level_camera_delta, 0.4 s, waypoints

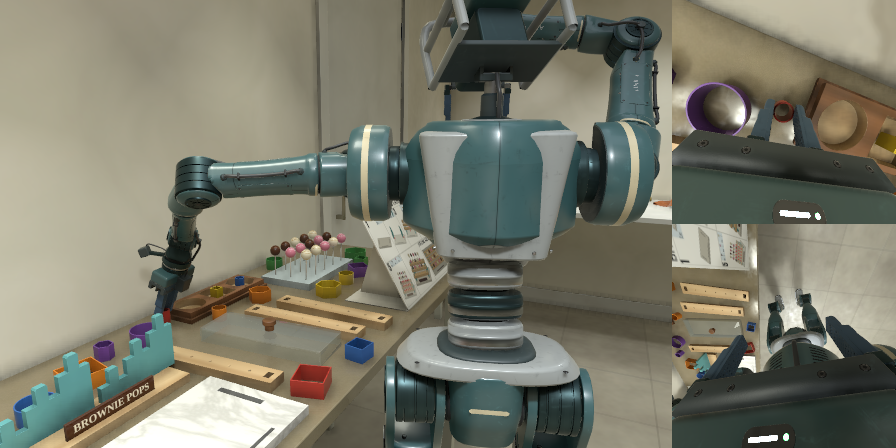R 313 25 1161, 0 100 0, 99 0 -17, 110. L -445 477 1213, -35 93 14, 36 0 93, 27. Base. Camera 527, 0 21 98, 100 2 0

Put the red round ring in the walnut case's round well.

R500499500 L530460560500510501495 B500500500
